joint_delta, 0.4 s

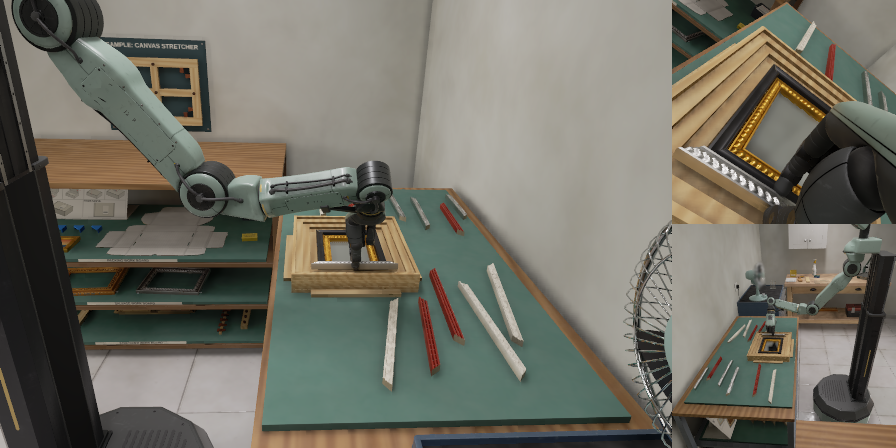R joints 7 33 69 35 -103 -88, 656 42 77, 0 -5 -100, 2 100 -5, 3, tips 20 40 148, 21 71 150, 8 54 76, -13 52 67. Torso joints 721. Base. Camera 539 -973 614, 6 91 -40, 100 -5 4

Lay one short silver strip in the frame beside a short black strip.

R494499489495512499497t502517495i503484495m500499500r500500500 B500500500
